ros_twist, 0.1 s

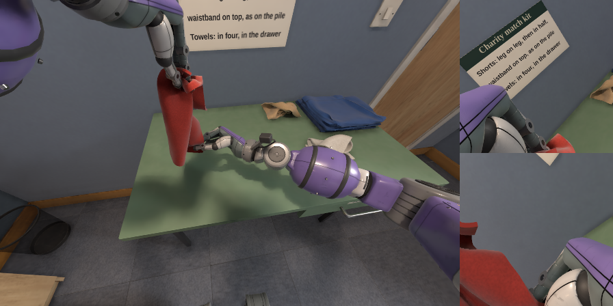R 502 33 932, -12 99 -9, 99 12 0, 0, tips 13 37 125, 23 49 125, 4 50 126, -13 47 122. L 482 31 1133, 24 -9 -97, -91 33 -26, 4, tips 11 -31 125, 23 -48 125, 4 -52 127, -13 -48 122. Base. Head -9 49. Camera 181 -12 1246, 65 -10 -75, -15 -99 0

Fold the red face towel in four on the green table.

right_twist: {linear: {x: 0.000, y: 0.000, z: 0.000}, angular: {x: 0.00, y: 0.00, z: 0.00}}
right_gripper: {position: 0.000}
right_thumb: {thumb_x: 0.000, thumb_y: 0.000, thumb_z: 0.000}
right_index: {index_x: 0.000, index_y: 0.000, index_z: 0.000}
right_middle: {middle_x: 0.000, middle_y: 0.000, middle_z: 0.000}
right_ring: {ring_x: 0.000, ring_y: 0.000, ring_z: 0.000}
left_twist: {linear: {x: 0.000, y: 0.000, z: 0.000}, angular: {x: 0.00, y: 0.00, z: 0.00}}
left_gripper: {position: 0.000}
left_thumb: {thumb_x: 0.000, thumb_y: 0.000, thumb_z: 0.000}
left_index: {index_x: 0.000, index_y: 0.000, index_z: 0.000}
left_middle: {middle_x: 0.000, middle_y: 0.000, middle_z: 0.000}
left_ring: {ring_x: 0.000, ring_y: 0.000, ring_z: 0.000}
cmd_vel: {linear: {x: 0.000, y: 0.000}, angular: {z: 0.00}}
head: {pan: 0.00, tilt: 0.00}
